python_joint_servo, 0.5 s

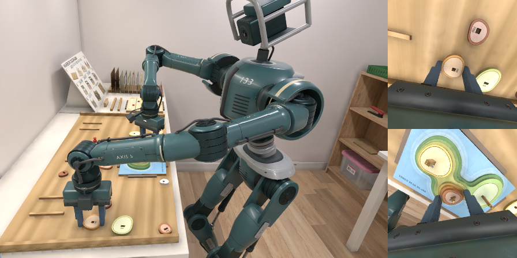R joints 100 42 -111 118 -91 74 39, 384 -151 71, 0 0 -100, 59 -81 0, 50. L joints 85 12 -105 41 99 -76 -77, 622 157 21, 0 0 -100, -97 25 0, 45. Torso joints 395. Base. Camera 618 745 574, -39 -82 -42, -92 39 9
right.servo_j([1.739, 0.736, -1.942, 2.065, -1.582, 1.287, 0.680])
right.gripper.move(0.050)
left.servo_j([1.485, 0.214, -1.830, 0.710, 1.725, -1.327, -1.339])
left.gripper.move(0.045)
torso.move(0.395)
base.move(0.000, 0.000, 0.000)

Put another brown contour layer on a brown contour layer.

right.servo_j([1.789, 0.775, -1.905, 1.997, -1.500, 1.345, 0.408])
right.gripper.move(0.046)
left.servo_j([1.541, 0.252, -1.825, 0.925, 1.705, -1.347, -1.157])
left.gripper.move(0.033)
